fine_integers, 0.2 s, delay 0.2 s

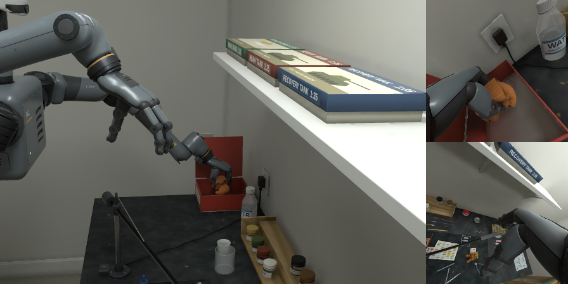R 448 -481 539, -1 -1 -100, 91 -42 0, 96, tips 17 -13 122, 29 106 123, 6 107 125, -18 107 121. L 738 358 68, 6 0 -100, -100 -5 -6, 5, tips 17 -29 123, 24 -50 125, 6 -50 124, -13 -49 122. Base. Camera 486 -1364 822, 11 94 -31, 99 -11 3
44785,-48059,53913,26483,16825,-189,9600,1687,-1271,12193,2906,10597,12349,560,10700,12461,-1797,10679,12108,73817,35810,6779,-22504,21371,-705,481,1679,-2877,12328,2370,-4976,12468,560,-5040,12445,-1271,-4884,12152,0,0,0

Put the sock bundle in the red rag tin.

44755,-48128,53892,26485,16825,-184,9600,1682,-1267,12195,2905,10593,12350,560,10697,12462,-1797,10676,12109,73801,35776,3388,-22482,21350,-737,4436,1674,-1343,12327,2687,-7867,12467,560,-7948,12463,-1558,-7955,12257,-5,0,-2
